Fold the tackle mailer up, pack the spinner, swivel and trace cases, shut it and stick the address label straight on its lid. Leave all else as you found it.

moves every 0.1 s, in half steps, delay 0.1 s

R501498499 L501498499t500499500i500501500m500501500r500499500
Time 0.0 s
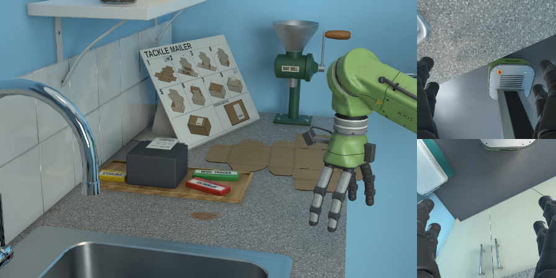C518 R665622560500600500436500423126t518426647i518574647m482574647r482426647e726587522 L566621506500600500564500577126t518574647i518426647m482426647r482574647e630577467

R484486512508500509500t500506500i500494500m500494500r500506500 L508494503503478503500t500494500i500506500m500506500r500494500
R459466532518500521500t500512500i500489500m500489500r500511500 L520488506508444506500t500488500i500512500m500512500r500488500
R436450546522500529500i500489500m500489500r500511500 L528484509510420507500t500488500i500512500m500512500r500488500
R431444550519500523500t500509499i500489499m500489499r500511499 L531482512511412506500t500491500i500511500m500511500r500489500
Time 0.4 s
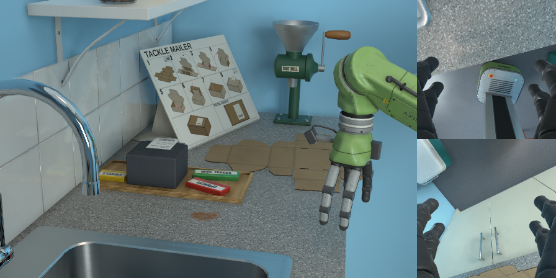C518 R659617564491599508436500423115t518435647i518566647m482566647r482434647e724589523 L568620507497600503543498590115t518565647i518435647m482435647r482565647e632579466

R428452553512500516500t500506500i500489500m500489500r500511500 L530484513514412506500t500494500i500511500m500511500r500489500
R426466555t500506500i500489500m500489500r500511500 L528484512515412504500t500495500i500511500m500511500r500489500
R441482543t500506500i500488500m500488500r500512500 L528484512518412502500t500495500i500511500m500511500r500489500
R473490521t500506500i500489500m500489500r500511500 L530482513520412500500t500494500i500511500m500511500r500489500
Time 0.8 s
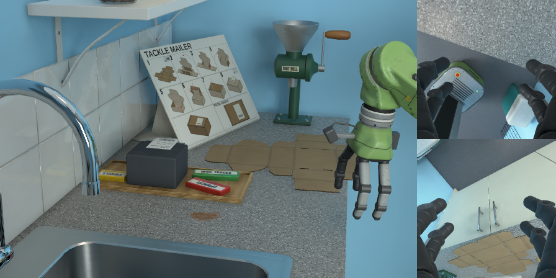C518 R644609576482597515436500423093t518443647i518553647m482553647r482447647e712590531 L574616510489599509482489598093t518557647i518448647m482448647r482552647e637585464

R497496503t500507500i500489500m500489500r500511500 L532482510520412497500t500493500i500511500m500511500r500489500e521516493
Rt500508500i500488500m500488500r500512500 L532480510520412495500t500492500i500511500m500511500r500489500e521504493
R504498496501500501500t500509500i500488500m500488500r500512500 L532482510518412493500t500491500i500512500m500512500r500488500e517500495
R501500499t500509500i500488500m500488500r500512500 L530484513519414490500t500491500i500512500m500512500r500488500e514500497
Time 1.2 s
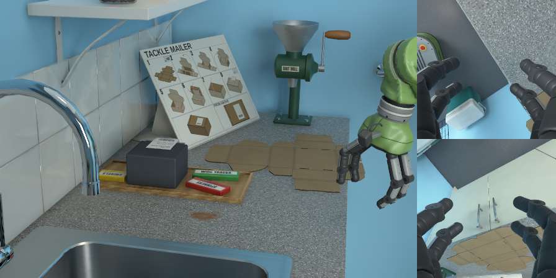C518 R642608577482597515436500423068t518453647i518538647m482538647r482462647e708589533 L580612513482597515423477560069t518547647i518462647m482462647r482538647e643589462

Rt500509500i500488500m500488500r500512500 L527484513517412489500t500491500i500512500m500512500r500488500
Rt500510500i500488500m500488500r500512500 L527484513517412486500t500490500i500512500m500512500r500488500e508498503
Rt500512500i500489500m500489500r500511500 L527484513517412486500t500488500i500511500m500511500r500489500e506498503
Rt500512500i500494500m500494500r500506500 L530486513517414486500t500488500i500506500m500506500r500494500e506498503
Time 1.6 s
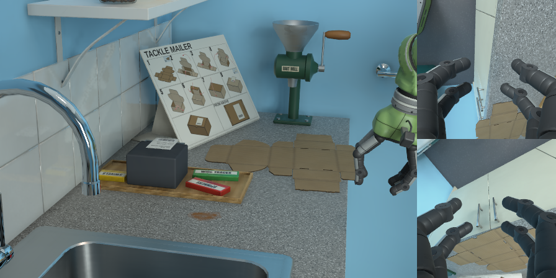C518 R642608577482597515436500423046t518463647i518526647m482526647r482474647e708590533 L585610516481597515402480508047t518537647i518474647m482474647r482526647e645590462

Rt500512500i500496500m500496500r500504500 L530490510516416488500t500487500i500505500m500505500r500495500e506500503
Rt500503499i500497499m500497499r500503499 L530496510514418486500t500498499i500504499m500504499r500496499e508498500
Rt500509497i500484495m500484495r500516495 L527498510516420485500t500490497i500517495m500517495r500483495e507500502
Rt500503500i500499500m500499500r500501500 L525500512517420486500t500496500i500501500m500501500r500499500e507502502
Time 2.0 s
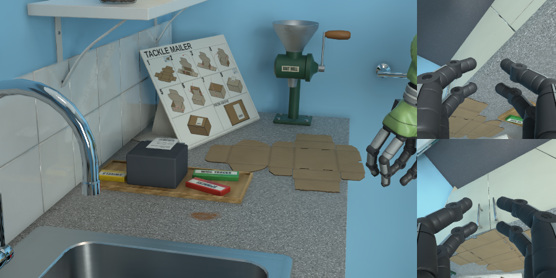C518 R642608577481597515436500423029t518475646i518520646m482520646r482480646e708590533 L591608518481597515414491450029t518525647i518480647m482480647r482520647e647589462

L520500509513440490500t500493499i500507498m500507498r500493498
Rt500501501 L510500504506470494500t500486495i500514493m500514493r500486493
Rt500502501 Lt500500501i500494501m500494501r500506501
Lt500503502
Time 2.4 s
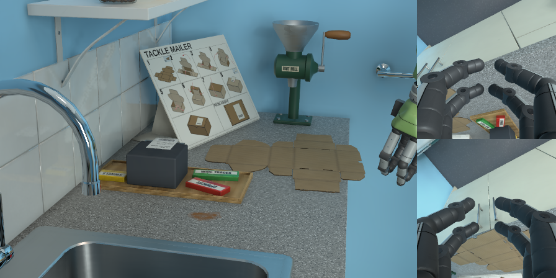C518 R642608577481597515436500423024t518479646i518519647m482519647r482481647e708590533 L594608520482597516436500423004t518513643i518493642m482493642r482507642e648590462

Rt500501500 Li500486505
Lm500494502
L503498497
R503498497
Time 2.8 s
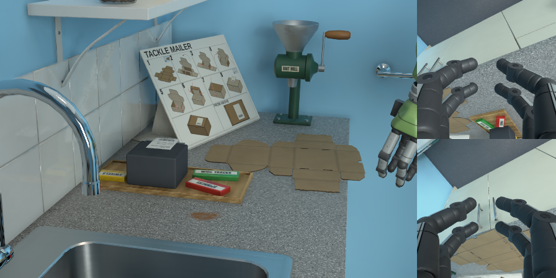C518 R642608577481597515436500423023t518480646i518519647m482519647r482481647e708590533 L593608520482597516436500423023t518520647i518481646m482480646r482520646e648590462

L503498497
hold
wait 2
B502498501
B508494504
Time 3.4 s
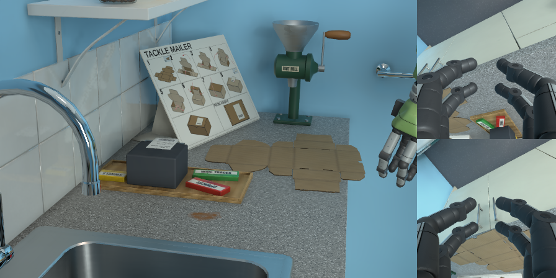C518 R642608577481597515436500423023t518480646i518519647m482519647r482481647e708590533 L594608520482597516436500423023t518520647i518480647m482480647r482520646e648590462

B516488508
B525482513
B533476517
B541471521
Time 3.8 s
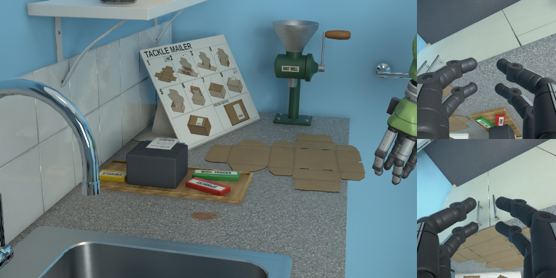C518 R638608581481597516437500422023t518480646i518519647m482519647r482481647e705590540 L591608523481597516437501422023t518520647i518480647m482480647r482520646e646590468

B547467523
B551464526
B555461528
B558460529
